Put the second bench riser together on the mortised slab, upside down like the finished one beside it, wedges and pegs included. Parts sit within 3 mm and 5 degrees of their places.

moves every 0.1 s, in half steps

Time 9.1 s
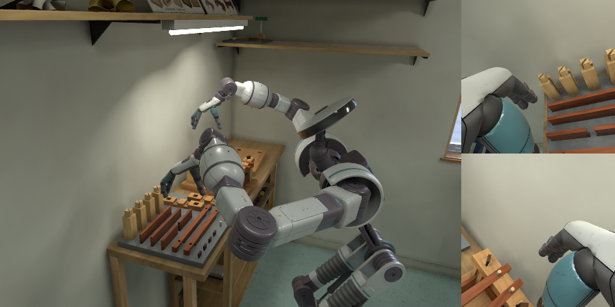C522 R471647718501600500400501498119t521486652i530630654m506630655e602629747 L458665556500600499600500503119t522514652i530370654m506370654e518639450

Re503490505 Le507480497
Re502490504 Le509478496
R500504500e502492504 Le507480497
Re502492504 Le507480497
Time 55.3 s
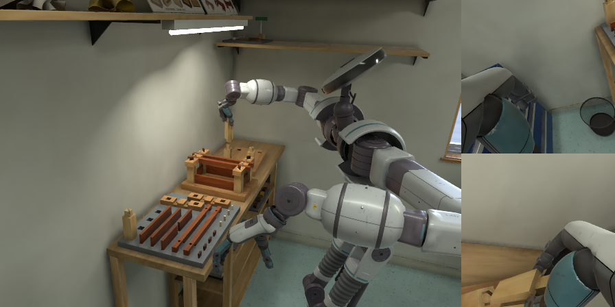C522 R503652760527595514453500588033t522531653i529584655m505584654e614609750 L514665450500600500600500503119t522514652i530370654m506370654e646611407

R531544612502538499500
R528552611502536499500
R527556609503536501500
R527556609503534501500t500510498m501497499
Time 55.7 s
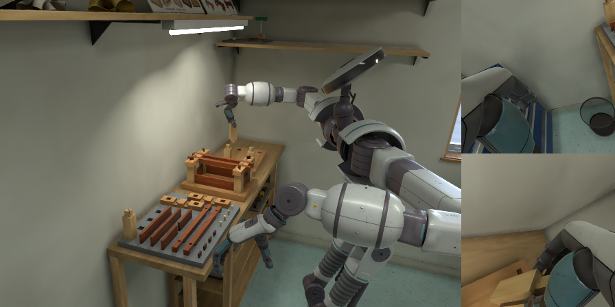C522 R509662783530595507478500598033t522531653i529584655m505584654e614609750 L514665450500600500600500503119t522514652i530370654m506370654e646611407

R529556608503534501500
R527556609502536499500
R526558607502536499500
R525560608503534501500
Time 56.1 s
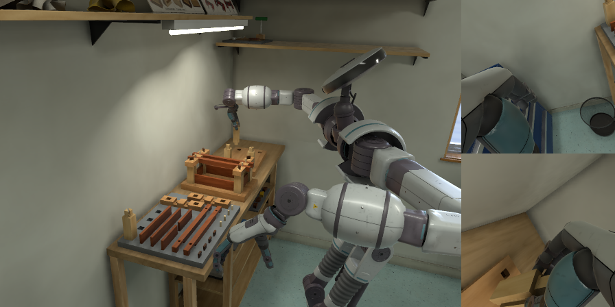C522 R515673805531595498504500600033t521531653i529584655m506584654e609612750 L514665450500600500600500503119t522514652i530370654m506370654e646611407

R525560605503534501500
R523560591503530501500e446520493
R518558571503524501500
R510540544
